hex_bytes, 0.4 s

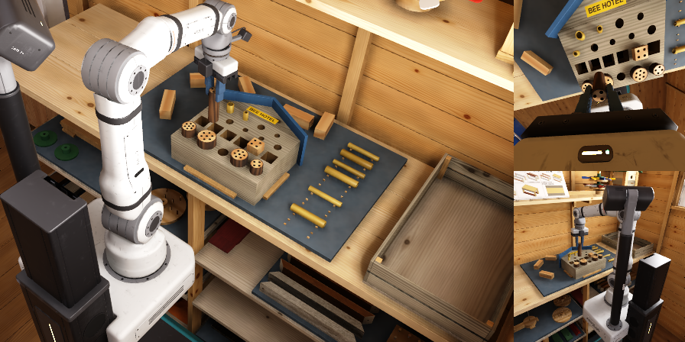R -29 927 1178, 0 100 1, 70 1 -72, 26. Base. Camera 2049, 6 71 70, 100 -9 0

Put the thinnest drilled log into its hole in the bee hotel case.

6CEB128E78027FE5D6FF4800800800
